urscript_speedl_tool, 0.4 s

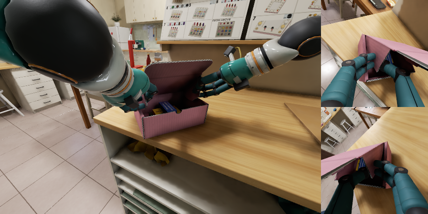R 125 138 373, -62 61 50, 78 41 46, 0, tips 0 -11 145, 12 5 145, -12 6 146. L -50 142 305, 13 61 78, 89 -42 18, 0, tips 0 10 146, 12 -5 145, -12 -7 147. Base. Head -13 28. Camera 1068, 0 47 88, 100 0 0

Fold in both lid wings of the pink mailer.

speedl(in_tool([-0.001, 0.008, -0.004, -0.11, -0.09, -0.23]), a=5) # right
rq_move(255) # right
set_thumb([0.000, 0.000, 0.000]) # right
set_index([0.000, 0.000, 0.000]) # right
set_middle([0.000, 0.000, 0.000]) # right
speedl(in_tool([0.002, -0.009, -0.004, 0.12, -0.09, 0.24]), a=5) # left
rq_move(255) # left
set_thumb([0.000, 0.000, 0.000]) # left
set_index([0.000, 0.000, 0.000]) # left
set_middle([0.000, 0.000, 0.000]) # left
set_base([0.000, 0.000, 0.000])
set_head([0.00, 0.00])
